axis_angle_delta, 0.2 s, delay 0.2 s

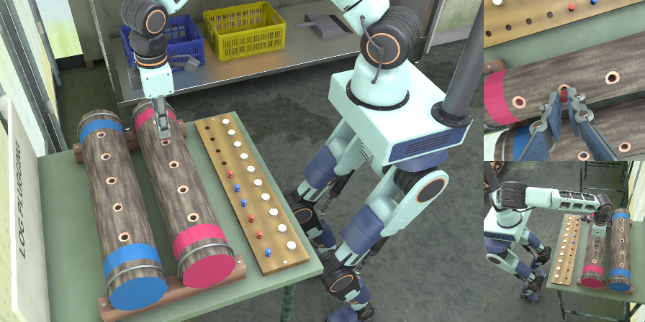R 543 -80 179, 0 0 -100, 0 100 0, 11. Base. Camera 646 746 887, -24 -66 -71, -94 34 0

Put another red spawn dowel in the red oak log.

position: 0.0 0.0 -0.5; rotation: 0.00 -1.00 -0.08 0.2; gripper: 0.8
base: 0.0 0.0 0.0
